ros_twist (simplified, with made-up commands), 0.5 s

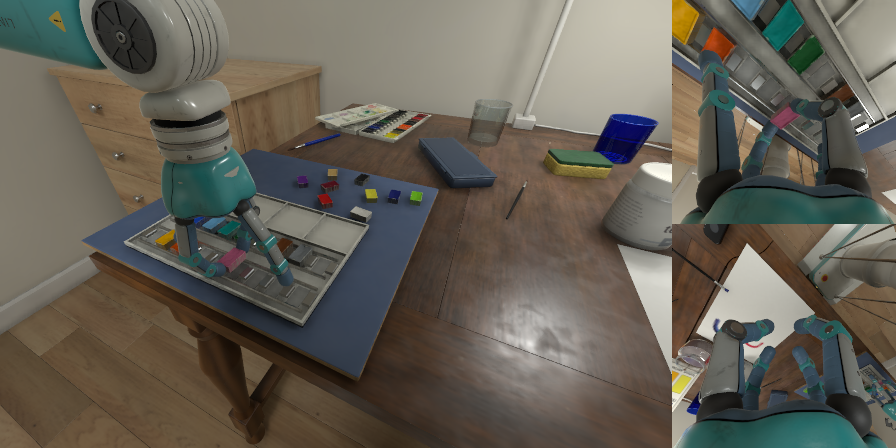R 336 -271 209, 0 1 -100, 0 100 1, 34, tips 0 -24 123, 24 0 123, 0 24 123, -24 0 123. L 309 267 39, -1 -1 -100, 100 5 -1, 24, tips 0 19 122, 81 0 120, 0 -18 123, -75 0 122. Base. Head 29 37. Camera 153 42 267, 70 39 -60, 48 -87 0

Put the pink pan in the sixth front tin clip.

right_twist: {linear: {x: 0.000, y: 0.000, z: 0.000}, angular: {x: 0.00, y: 0.00, z: 0.00}}
right_gripper: {position: 0.034}
right_thumb: {thumb_x: 0.000, thumb_y: 0.000, thumb_z: 0.000}
right_index: {index_x: 0.000, index_y: 0.000, index_z: 0.000}
right_middle: {middle_x: 0.000, middle_y: 0.000, middle_z: 0.000}
right_ring: {ring_x: 0.000, ring_y: 0.000, ring_z: 0.000}
left_twist: {linear: {x: 0.004, y: 0.001, z: -0.025}, angular: {x: 0.00, y: 0.00, z: 0.00}}
left_gripper: {position: 0.010}
left_thumb: {thumb_x: 0.000, thumb_y: 0.012, thumb_z: 0.005}
left_index: {index_x: -0.006, index_y: 0.000, index_z: 0.005}
left_middle: {middle_x: 0.000, middle_y: -0.019, middle_z: 0.009}
left_ring: {ring_x: 0.000, ring_y: 0.000, ring_z: 0.000}
cmd_vel: {linear: {x: 0.000, y: 0.000}, angular: {z: 0.000}}
head: {pan: 0.00, tilt: 0.00}
